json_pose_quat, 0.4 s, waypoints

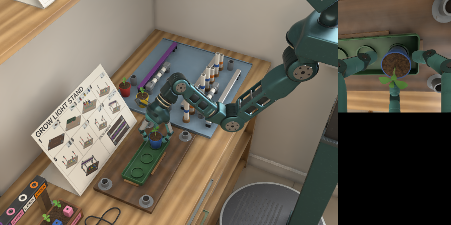R 503 253 92, 7 10 -99, -54 -83 -13, 63, tips 0 -40 153, 35 20 153, -34 20 153. Base. Camera -64 1197 1327, 33 -62 -71, -88 -47 0
{"arm": {"position": [0.503, 0.253, 0.092], "rotation": [0.060, -0.956, 0.285, -0.021], "gripper": 0.063, "thumb": [0.000, -0.040, 0.153], "index": [0.035, 0.020, 0.153], "middle": [-0.034, 0.020, 0.153]}, "base": [0.000, 0.000, 0.000]}

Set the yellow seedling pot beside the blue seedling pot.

{"arm": {"position": [0.500, 0.230, 0.151], "rotation": [0.054, -0.954, 0.293, -0.021], "gripper": 0.061, "index": [0.034, 0.019, 0.153], "middle": [-0.033, 0.020, 0.153]}}
